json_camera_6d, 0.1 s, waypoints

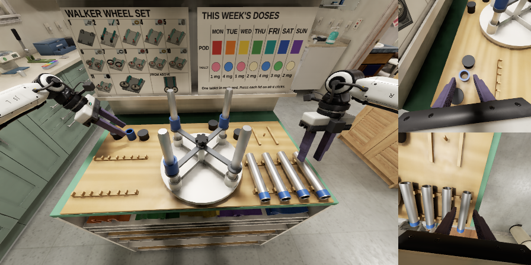R 398 88 507, 2 88 48, 100 -4 3, 50. L -338 -15 620, 47 48 74, 39 64 -66, 53. Base. Head -3 44. Camera 494, 0 -72 -69
{"right": {"position": [0.398, 0.088, 0.507], "rotation": [-0.046, -0.481, 0.876, 0.999, -0.037, 0.033], "gripper": 0.050}, "left": {"position": [-0.338, -0.015, 0.620], "rotation": [0.792, -0.601, -0.107, 0.392, 0.636, -0.664], "gripper": 0.053}, "base": [0.000, 0.000, 0.000], "head": [-0.048, 0.766]}

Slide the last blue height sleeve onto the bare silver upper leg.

{"right": {"position": [0.398, 0.088, 0.508], "rotation": [-0.047, -0.480, 0.876, 0.999, -0.037, 0.033], "gripper": 0.050}, "left": {"position": [-0.338, -0.015, 0.619], "rotation": [0.793, -0.599, -0.113, 0.387, 0.637, -0.666], "gripper": 0.053}, "base": [0.000, 0.000, 0.000], "head": [-0.050, 0.763]}
